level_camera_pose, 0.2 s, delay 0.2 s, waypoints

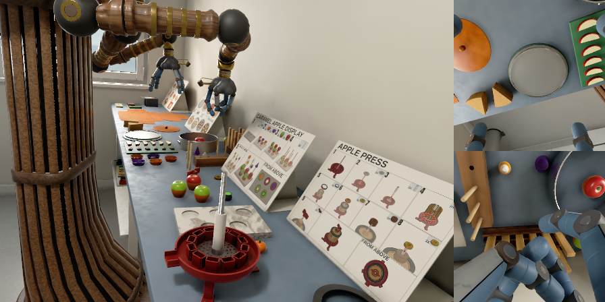R -15 257 1507, -5 99 13, 39 -10 92, 0, tips 0 34 120, 30 0 179, 0 30 179, 16 0 149. L -320 193 1824, 0 100 0, 72 0 -69, 195, tips 0 110 179, 110 0 179, 0 -110 179, -110 0 179. Base. Camera 479, 3 28 96, 100 -9 0
R496564627495599513539490592000t500500500i500500500m500500500r500500500 L420548706500600500572500431195t500500500i500500500m500500500r500500500 B500500500

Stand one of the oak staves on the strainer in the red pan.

R514569624495599513538490592001t500500502r503500497 L420548706500600500571500430195
